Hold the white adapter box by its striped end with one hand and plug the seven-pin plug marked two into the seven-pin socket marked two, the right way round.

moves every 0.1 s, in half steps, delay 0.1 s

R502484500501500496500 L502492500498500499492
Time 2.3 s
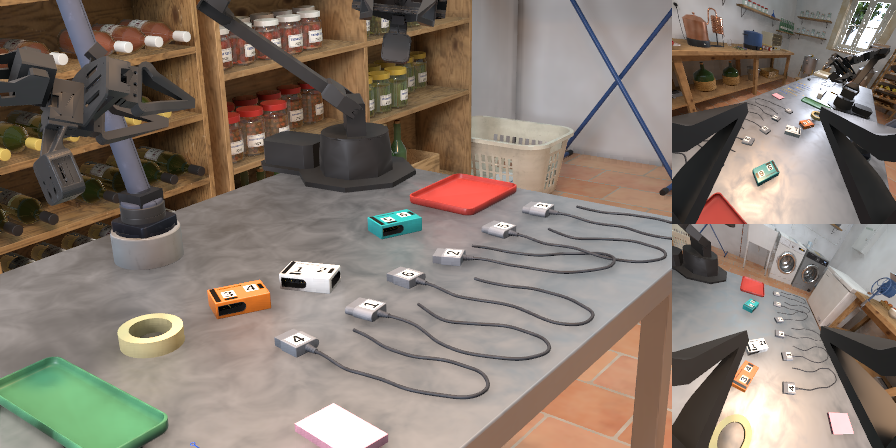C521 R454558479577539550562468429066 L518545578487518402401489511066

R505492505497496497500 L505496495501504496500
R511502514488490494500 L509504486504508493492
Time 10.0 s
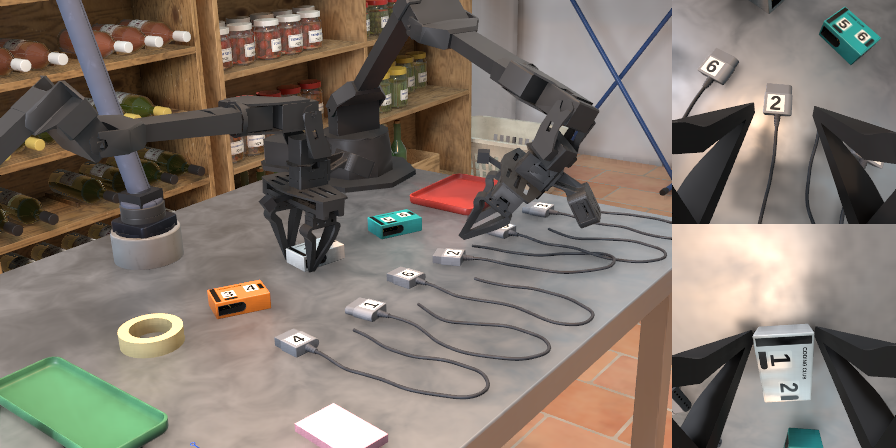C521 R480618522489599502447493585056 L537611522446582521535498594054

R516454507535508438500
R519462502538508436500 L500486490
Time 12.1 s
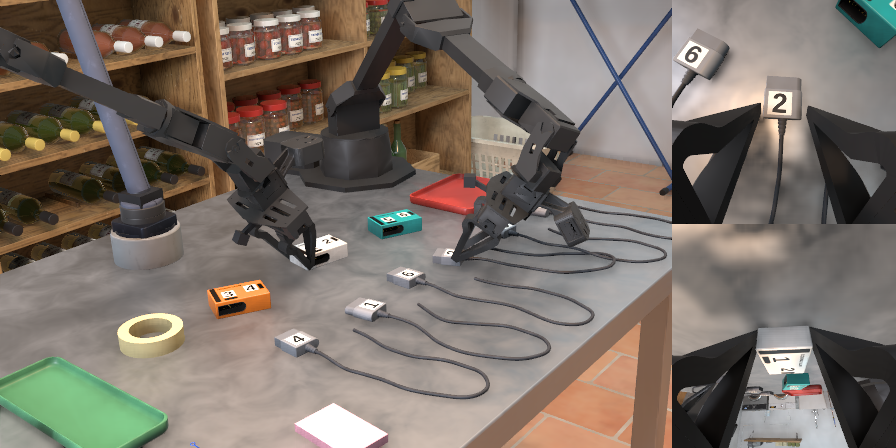C521 R482619520534590528449492586045 L535620522451585519537501593035

hold
hold
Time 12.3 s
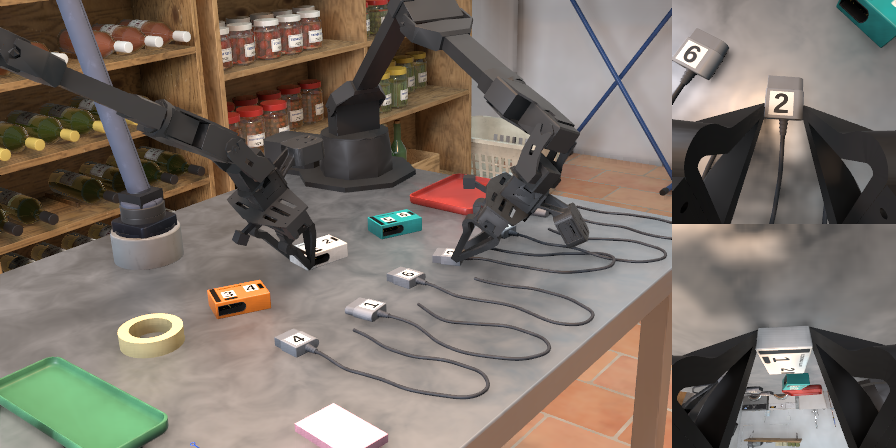C521 R482619520534590528449492586045 L535620522451585518537501593034

R515442505506502492500 L500470500498498499490
R520422508509504494500 L506444507497492497500
R534394513517504492500 L508416525501478494500
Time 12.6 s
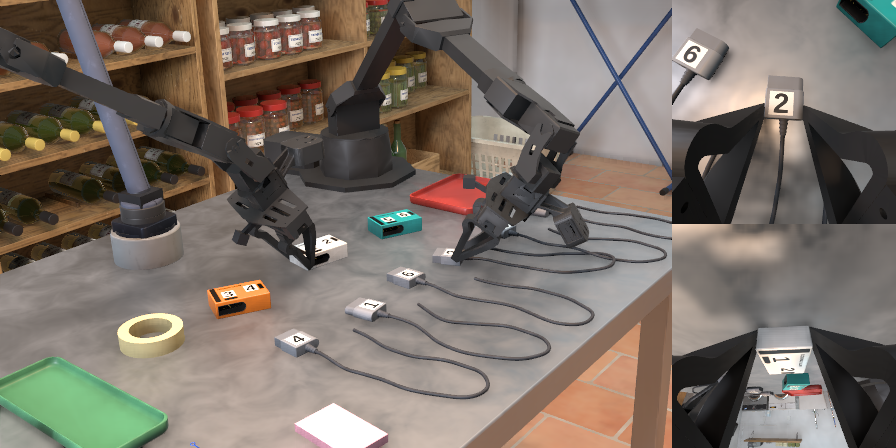C521 R482619520534590528449492586045 L534620522451585519536500593034

R553374523527506492500 L510390541500462490500
R568386535542512494500 L504382563506440488500
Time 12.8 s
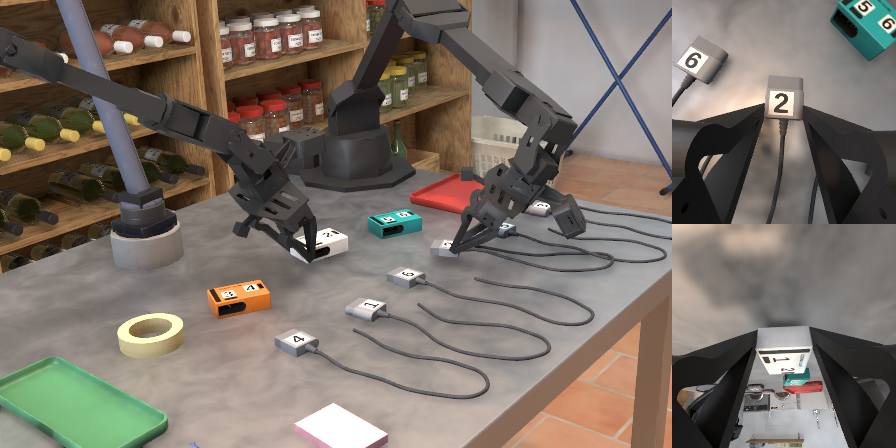C521 R483615521533589530450490586045 L534616525451585518531498595034

R577410548551516498500 L490392580511422487500
R573424559554518504500 L470408591518410490500
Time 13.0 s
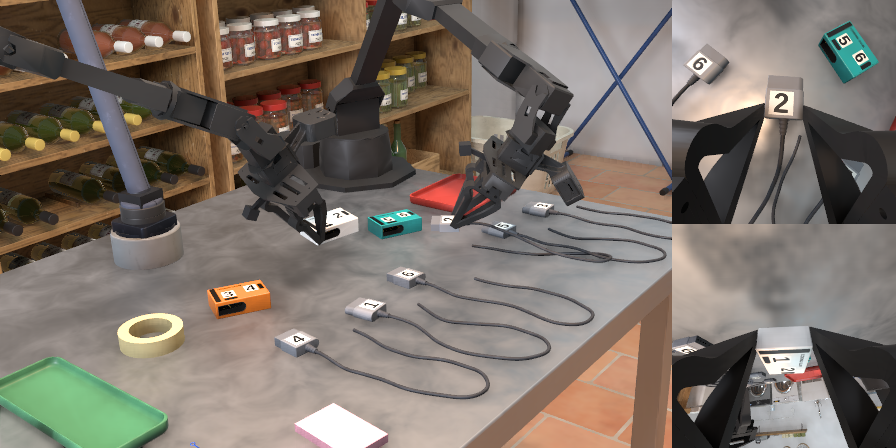C521 R487609523534586537453481586045 L534608530451586513514493599034

R565440565548516505500 L452424593522410491500
R545446559535510502500 L433444583521422493500
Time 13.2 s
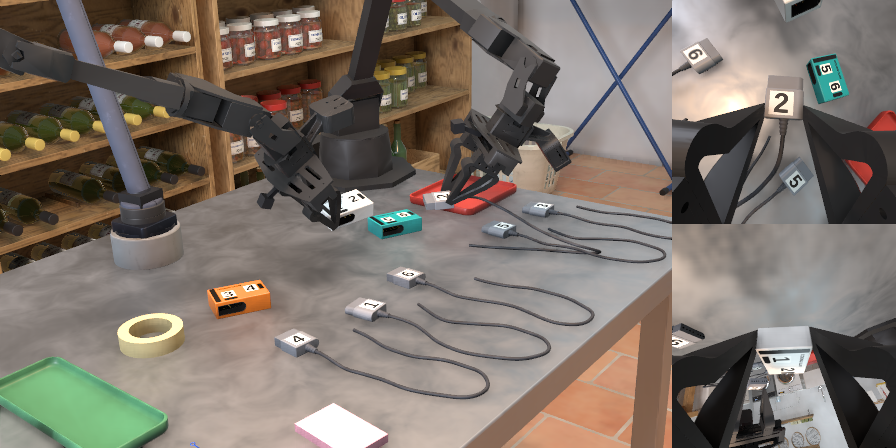C521 R494605528534580549459466584045 L531601539451587505481484597034

R530448548 L420462570518438496500
R518456533 L422480545512460497500
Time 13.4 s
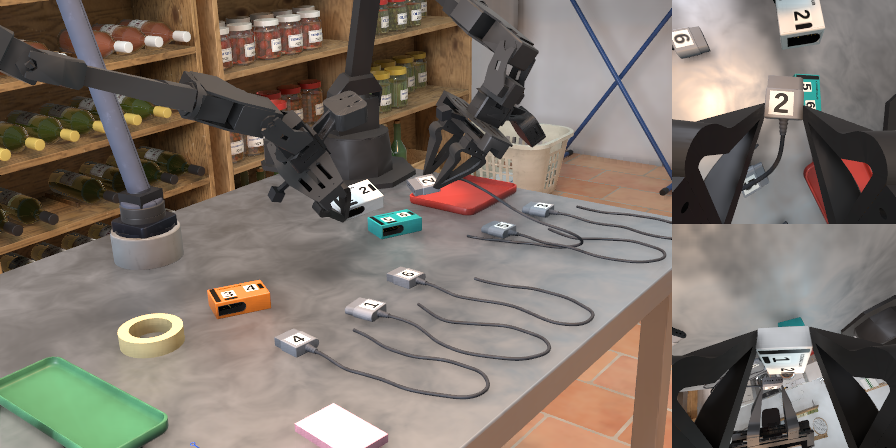C521 R496603531534578553461460583045 L527599545451587502466479591034

L433490522504480501500
L456492506
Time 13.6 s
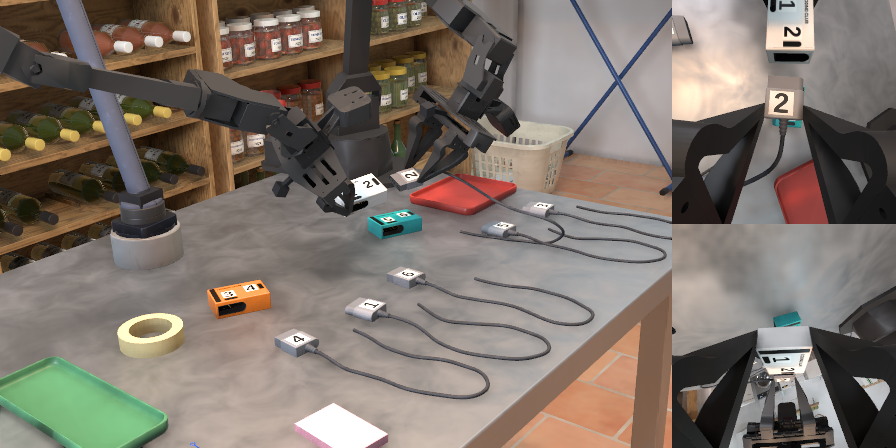C521 R497602533534577554461459583045 L521599549452587501456474586034

hold
hold
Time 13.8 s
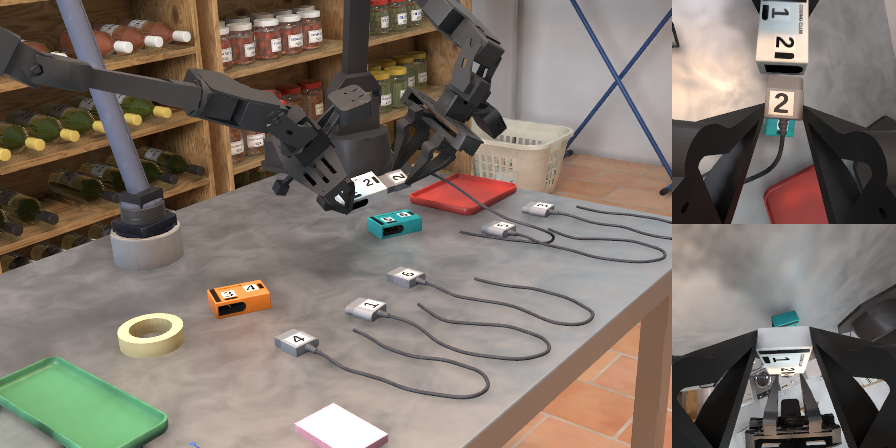C521 R497602533534577554461459582045 L517599549451587501455473585034

hold
L497486495
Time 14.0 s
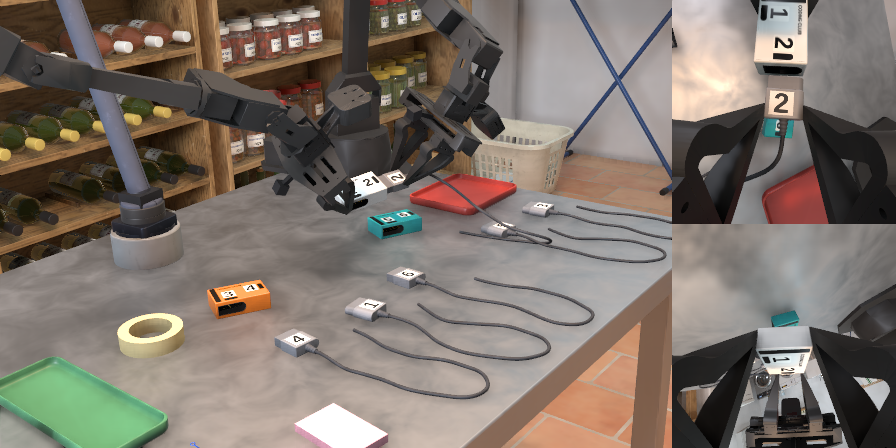C521 R497602533534577554461459582045 L517599550451587501455473585034

hold
hold
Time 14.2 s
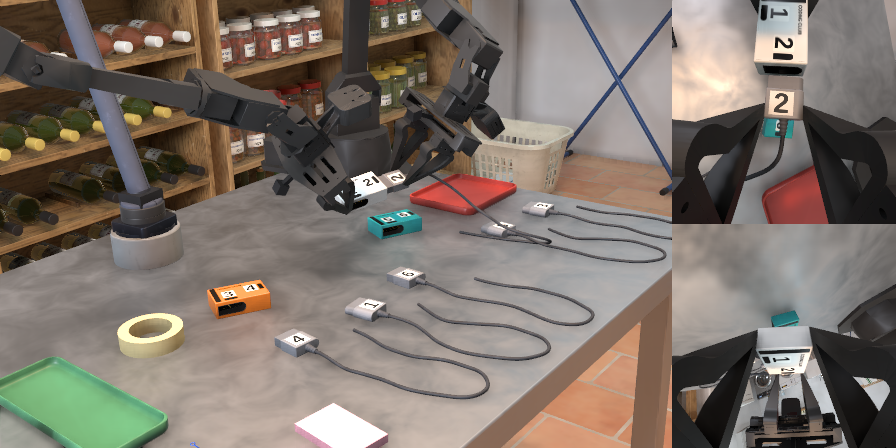C521 R497602533534577554461459582045 L517599549451587501455473585034

hold
hold
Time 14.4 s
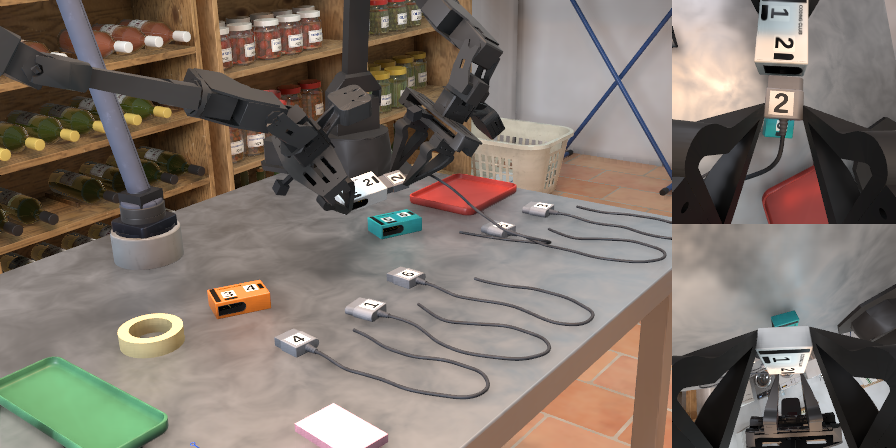C521 R497602533534577554461459582045 L517600549451587501455473585034

hold
L502482491503498495500
L505480486509498494500
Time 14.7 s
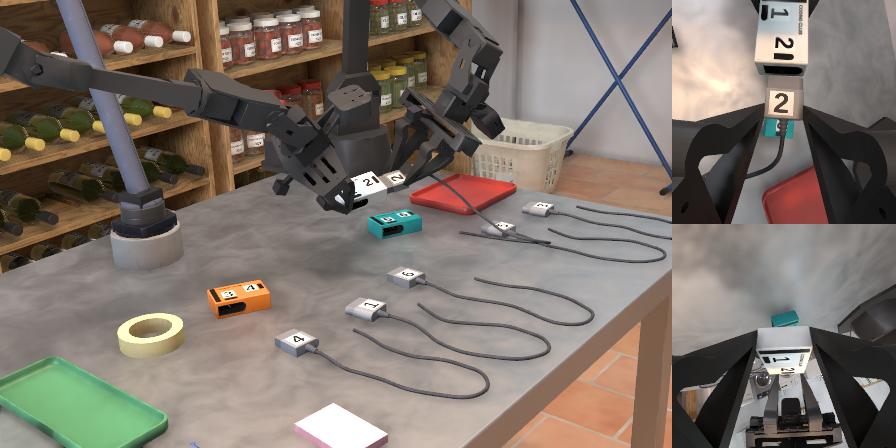C521 R497602533534577554461459582045 L517600549451587501454473585034

L504480481
L499488480501500496500
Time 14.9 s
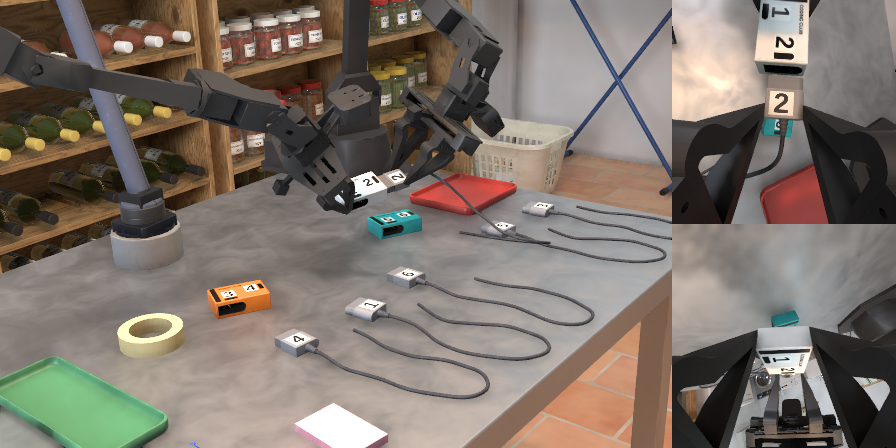C521 R497602533534577554461459582045 L518599549452588504453471583034

hold
R504472509503500495500
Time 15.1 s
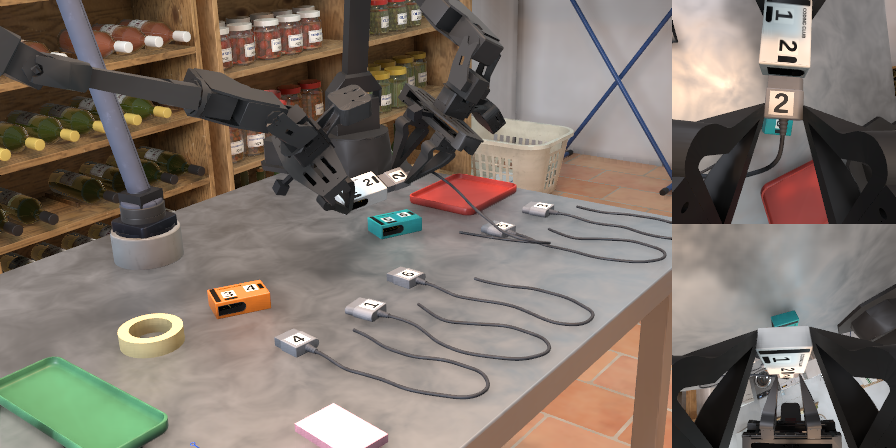C521 R497602533534577554461459582045 L518598548452588505453470583034

L502490489
L502490489
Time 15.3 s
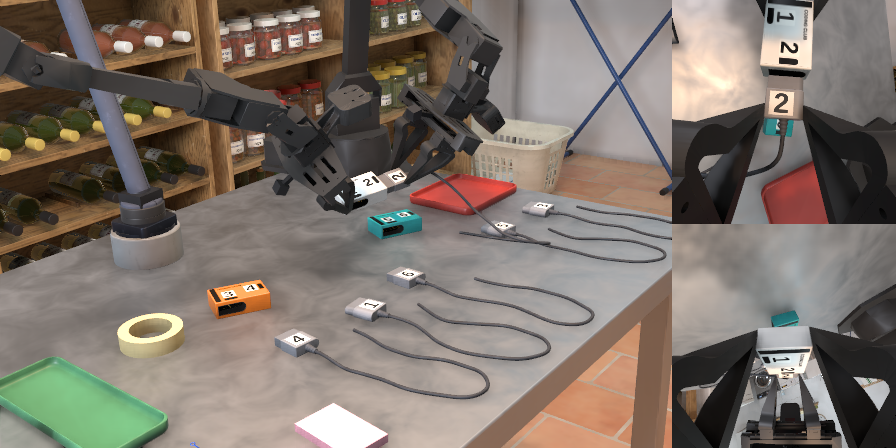C521 R497602533534577554461459582045 L517598548453588505453470583034

hold
hold
L497490488494504499500
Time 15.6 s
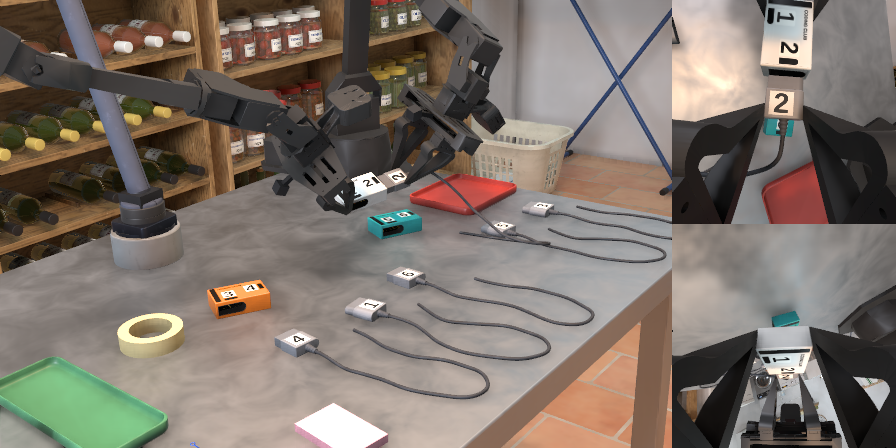C521 R497602533534577554461459583045 L517598548453588504453470583034

L495490487492506500500
L492490485
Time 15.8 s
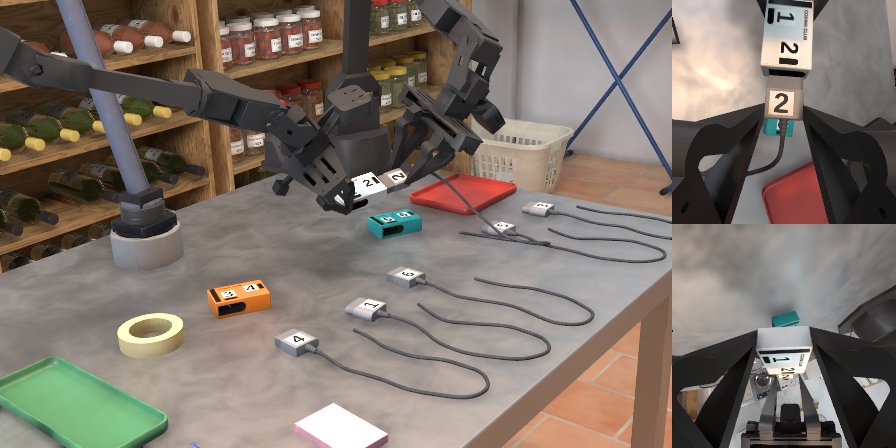C521 R497602533534577554461459583045 L517598548453588504453471583034

hold
R507470511 L491492486494504501500
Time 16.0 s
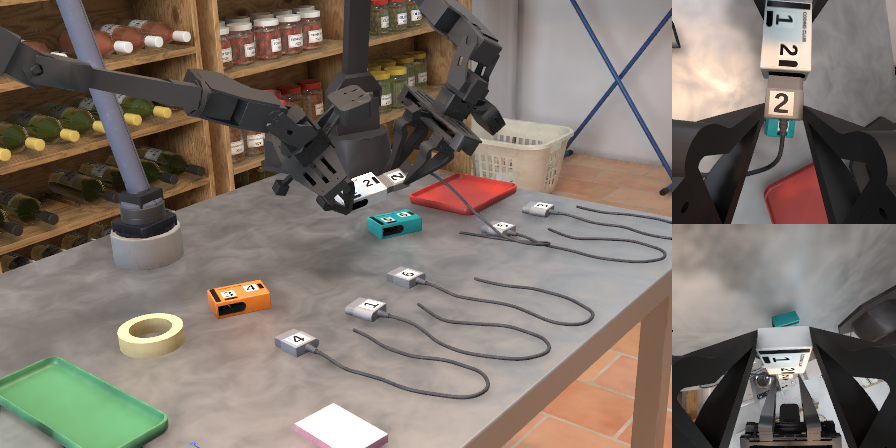C521 R497602533534577554461459583045 L517598548453588504454471584034

R507468511505500495500 L489492486
R511458504506502492500 L483496490497504503500
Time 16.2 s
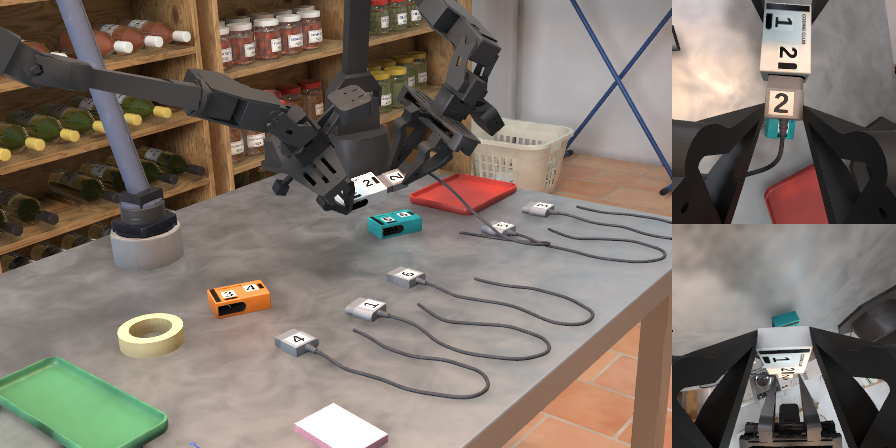C521 R497602533534577554461459583045 L517599547452588504455472585034

R518448496508504492500 L478498493499504502500
R521446493510506489500 L474498494
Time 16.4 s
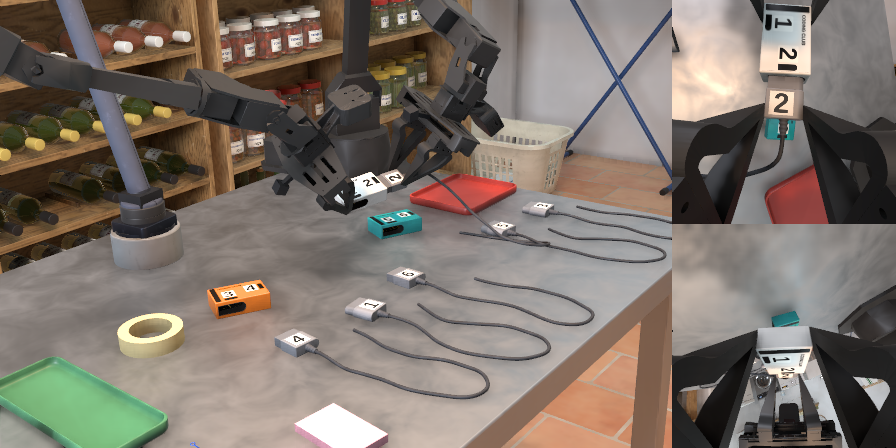C521 R497602533534577554461459583045 L516599547452588504455471585034

R523444493 L471498492497504505500
R524442490 L474498494499504504500
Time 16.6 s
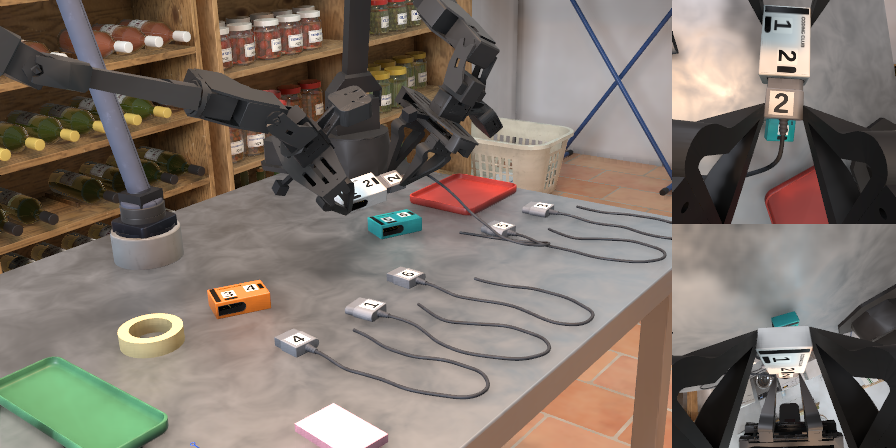C521 R497602533534577555462458582045 L516599547452588504455472585034

R524440490507506488500
hold
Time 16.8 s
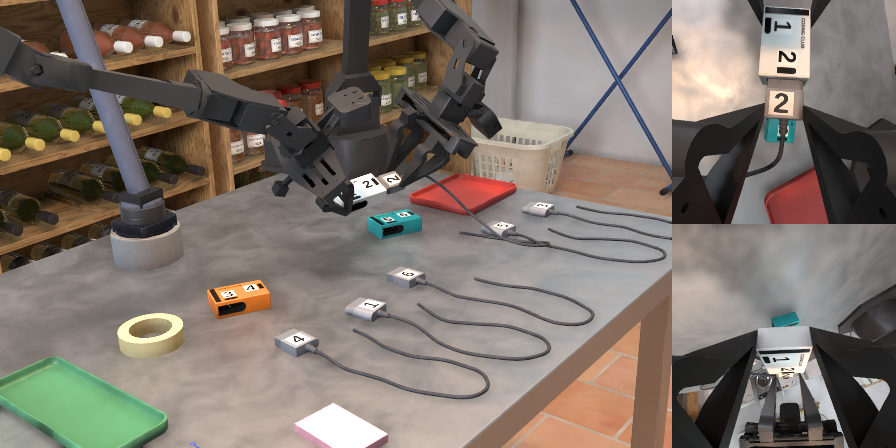C521 R497602533534577555462458582045 L515599547452587504455471585034

hold
R541430480510510483500 L458486489494504501500
R555424473511514479500 L439480484492506502500
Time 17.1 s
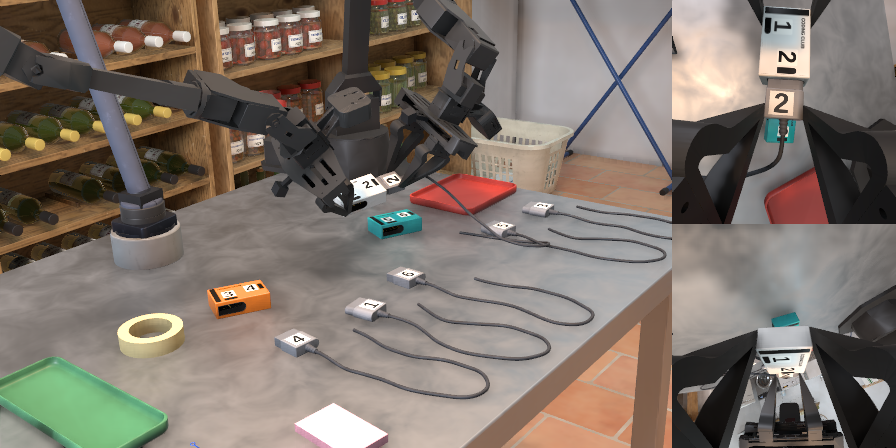C521 R496602533534577554462458582045 L515599547452587504455471585034

R566416466514516474500 L428476484490508502500
R573410460514518474500 L423476487491514506500
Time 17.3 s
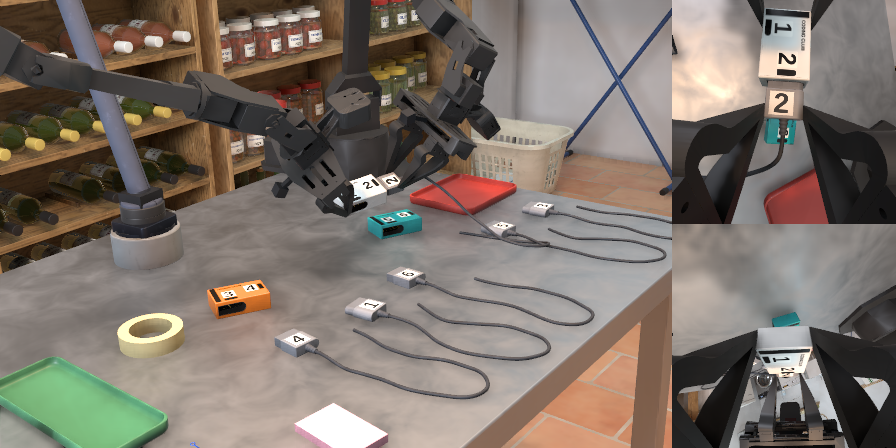C521 R497603533535576555462458583045 L515600547452588503454472584034

R576404456516520474500 L417484487494518510500
R577400451516522474500 L413492488497518513500
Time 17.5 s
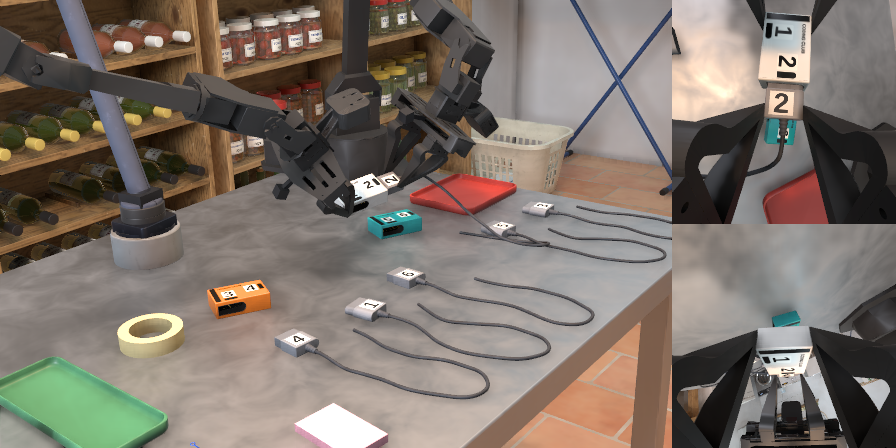C521 R497603534536575555461459582045 L515599547453588502453473584034

R571402454515520476500 L417492489
R561410461512514481500 L434492491496512511500
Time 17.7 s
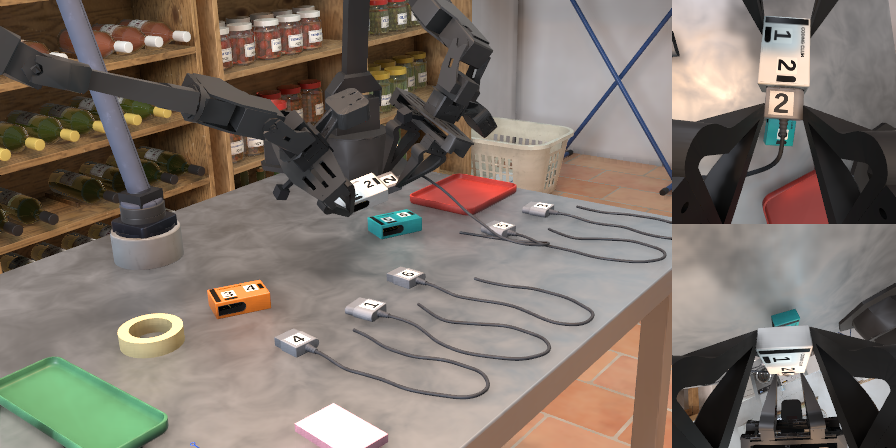C521 R498603534538574555462458582045 L514599546453588502453473584034

R537430481506506490500 L466482487495506505500
R512452499501498498500 L501474485494498499500
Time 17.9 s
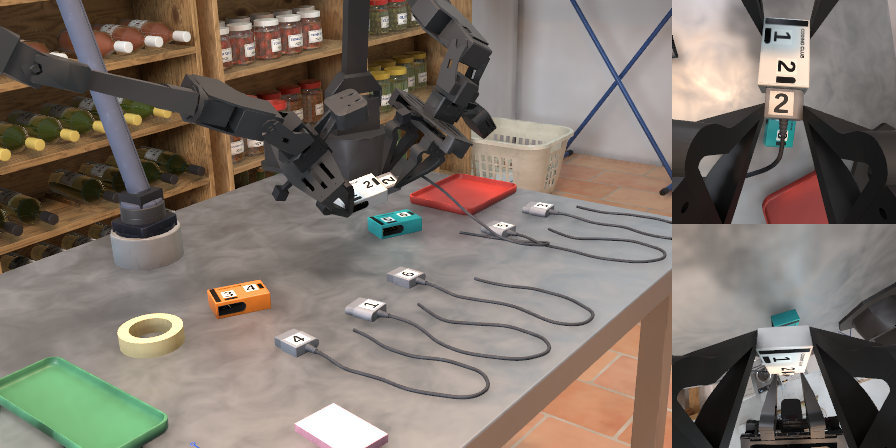C521 R497603534538574555462458582045 L514599546453588502454473584034

R493464512499492502500 L522472489493494496500
R482474519497490505500 L536474494494492493500
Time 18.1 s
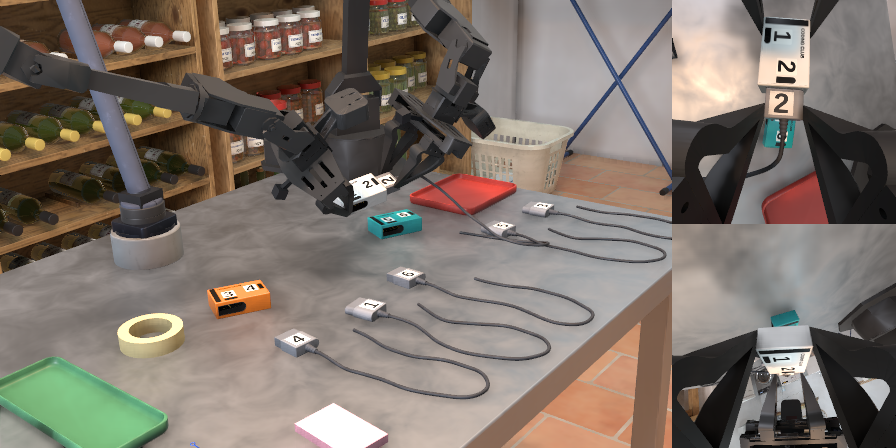C521 R497603534536575555462459583045 L514599546452588502454473584034

R484478520 L532478497
R492478518502494500500 L526480496494496493500
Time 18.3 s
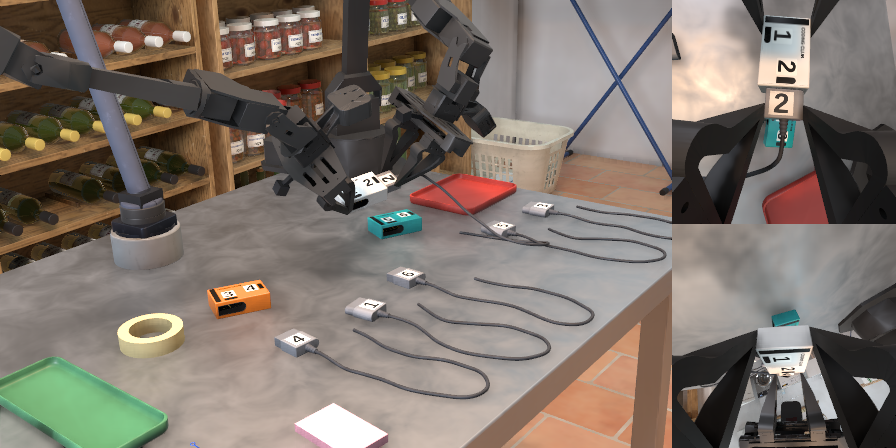C521 R497601533534577554461459583045 L514598546452588502453473584034

R498468511505498495500 L514482497495498495500
R505458503506502492500 L504484499495500497500
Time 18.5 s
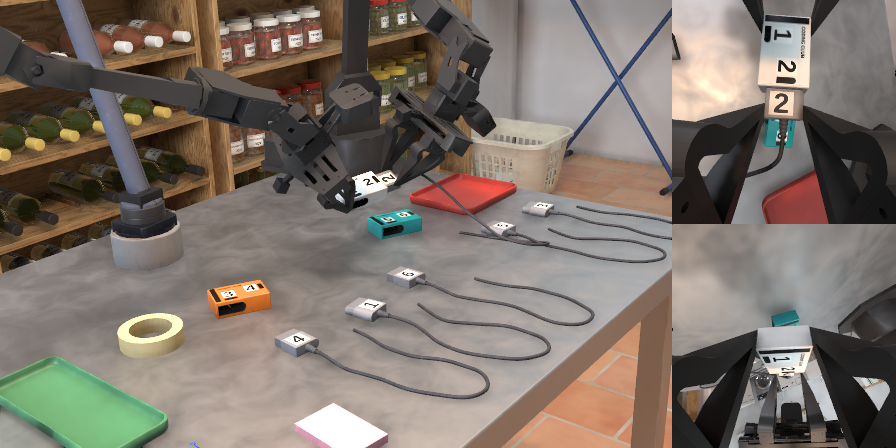C521 R497601533533577554461459583045 L514598546452588502453472584034

R506456501 L502484500
hold
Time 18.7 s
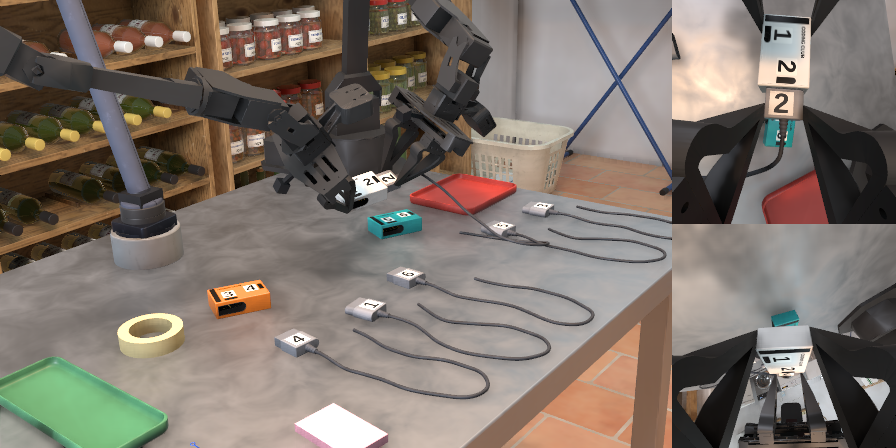C521 R497601533534577554461459582045 L514598546453588502453472584034

hold
L501484498495502497518
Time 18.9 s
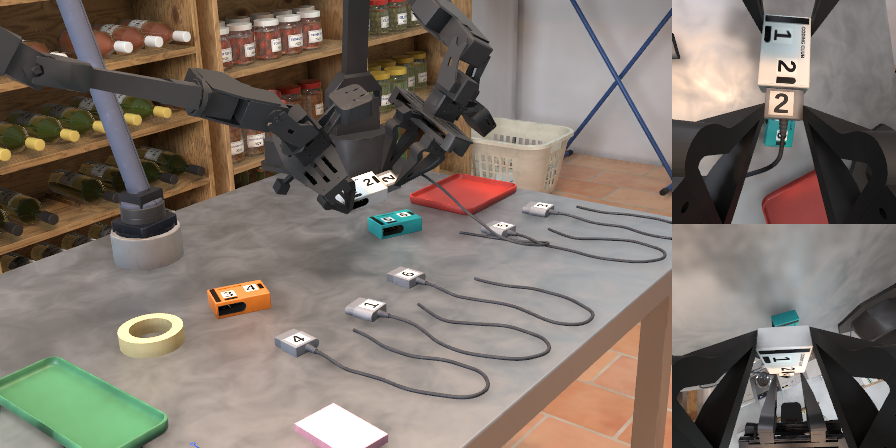C521 R497601533534577554461459582045 L514599546453588502453472584034

hold
hold
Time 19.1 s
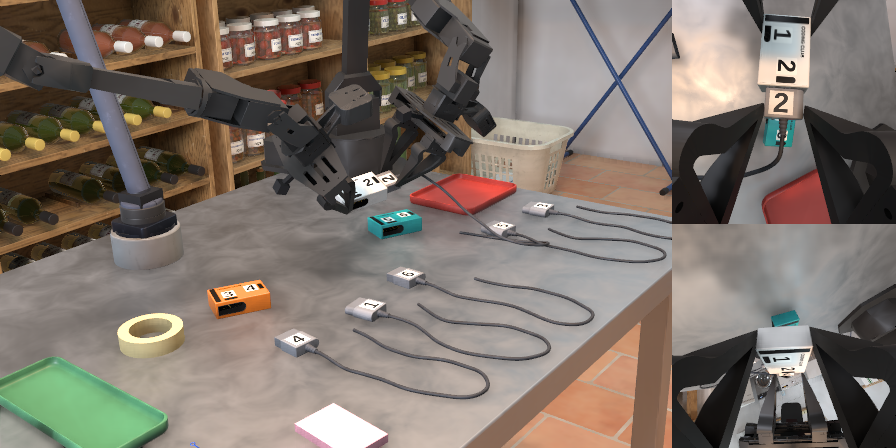C521 R497602533534577554461459583045 L514599546453588503453472584045

hold
L501480498494500499500
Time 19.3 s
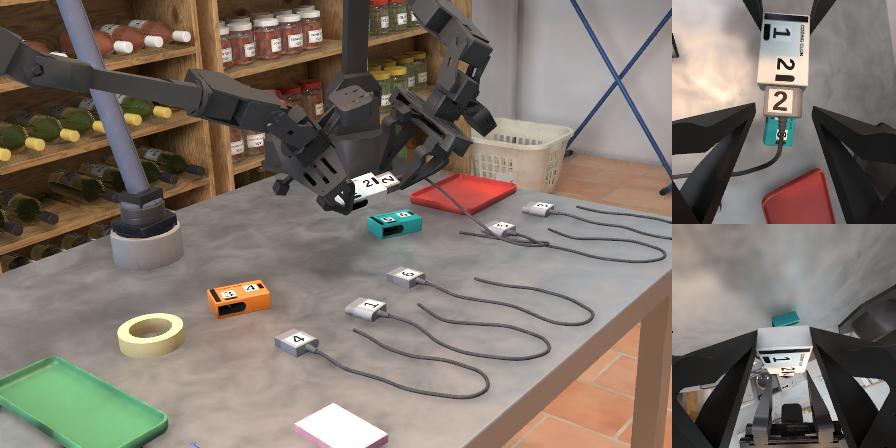C521 R497602533534577554461459583045 L514599547453588503453472584052

L517470502
L535454508493498497500
R508452498 L552432521493496497500
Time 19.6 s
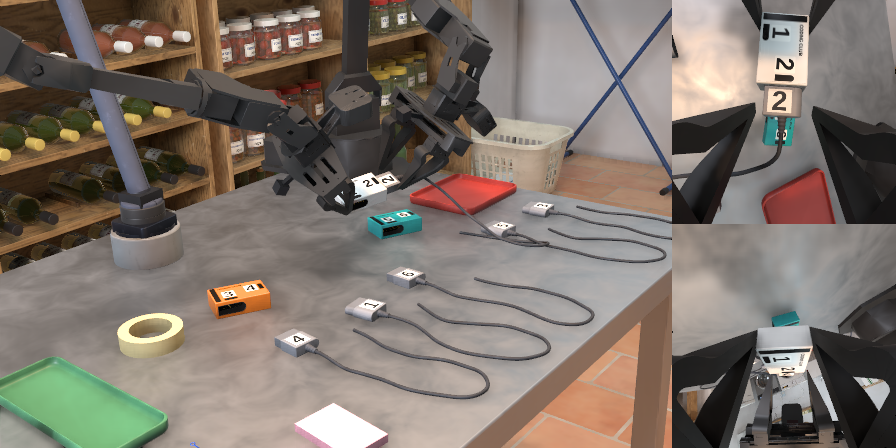C521 R497602533534577554461459583045 L514598547452588503454472584052

R507454496504502493500 L560414535
R502462489501502496500 L542408556495498497500
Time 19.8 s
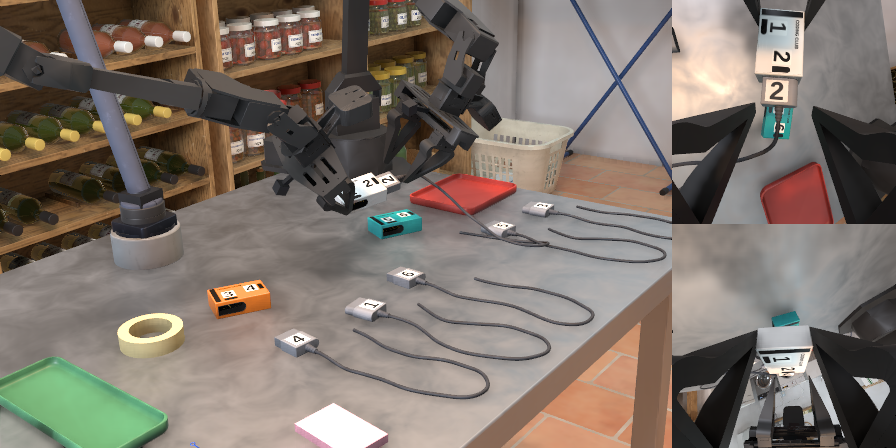C521 R497602533534577554462459583045 L518594549452588503453472584052

R497470480495504497500 L519410574498498499500
R490472474484508500500 L495410585
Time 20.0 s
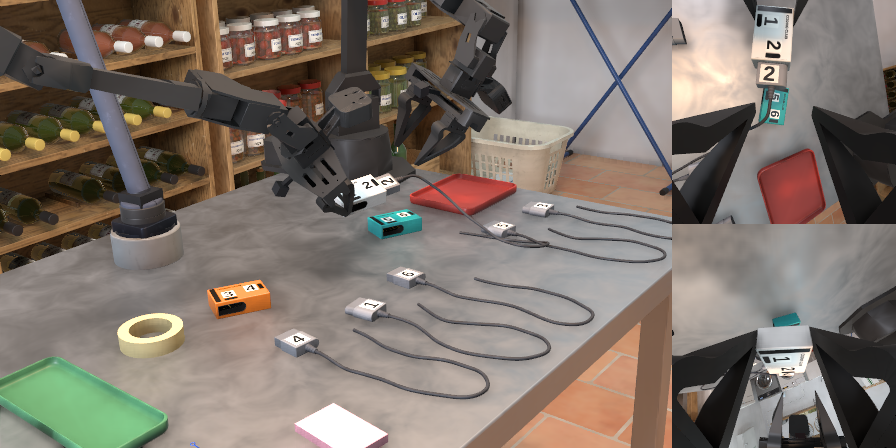C521 R496603533533578554462459583045 L521590553452588503453472583052

R487472470471512499500 L480414591
R487484464460518497500 L477416587
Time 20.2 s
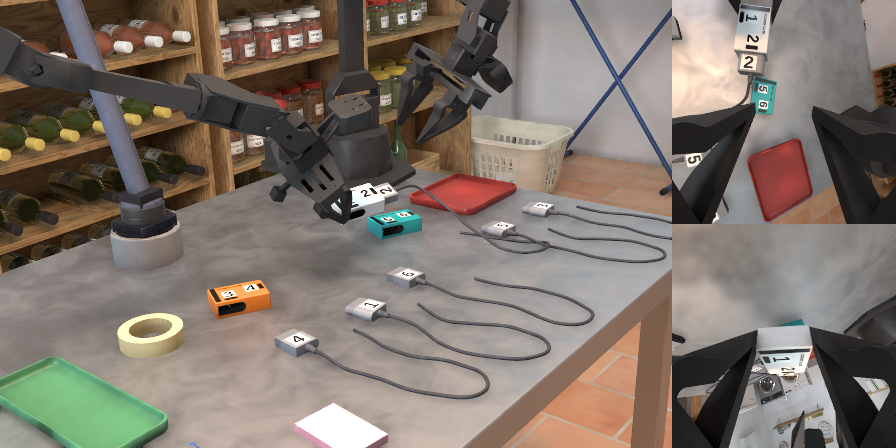C521 R495606529532582547466463587045 L521582561452588503452471583052

R491500461453520493500 L479424579495502497500
R500512457456522486500 L490438554493502496500
